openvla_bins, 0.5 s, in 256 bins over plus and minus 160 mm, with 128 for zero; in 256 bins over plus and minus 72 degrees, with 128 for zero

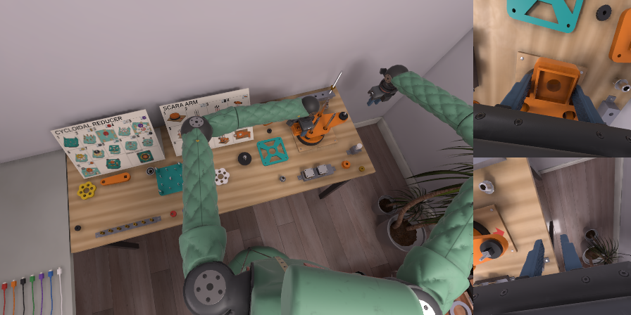R 670 -271 1320, 0 35 94, 97 -23 8, 28. L 319 -148 1348, 4 35 94, -26 -90 34, 65. Base. Camera 1329, 0 -35 -94

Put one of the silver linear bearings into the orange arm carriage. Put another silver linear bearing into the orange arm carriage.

54 106 166 128 133 141 106 128 125 123 128 128 128 171 128 128 128
